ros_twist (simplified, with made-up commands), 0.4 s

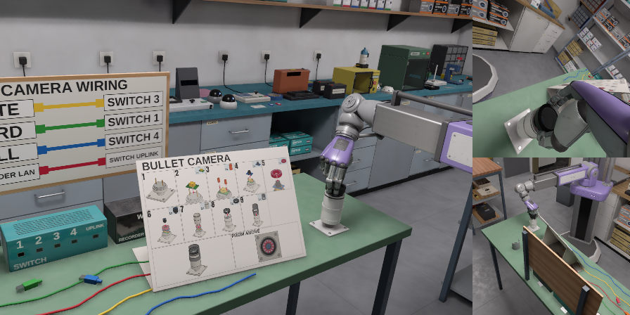R 618 -214 132, 4 -2 -100, -4 100 -2, 48, tips 14 13 122, 24 76 123, 6 77 123, -8 28 64, -17 31 56. Base. Camera 300 890 604, 47 -81 -35, -85 -53 8

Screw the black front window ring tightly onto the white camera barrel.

twist: {linear: {x: -0.003, y: 0.001, z: -0.008}, angular: {x: -0.04, y: -0.11, z: 0.00}}
gripper: {position: 0.033}
thumb: {thumb_x: 0.003, thumb_y: 0.002, thumb_z: 0.000}
index: {index_x: -0.003, index_y: 0.000, index_z: 0.000}
middle: {middle_x: 0.003, middle_y: 0.000, middle_z: 0.000}
ring: {ring_x: 0.000, ring_y: 0.000, ring_z: 0.000}
little: {little_x: 0.000, little_y: 0.000, little_z: 0.000}
cmd_vel: {linear: {x: 0.000, y: 0.000}, angular: {z: 0.000}}
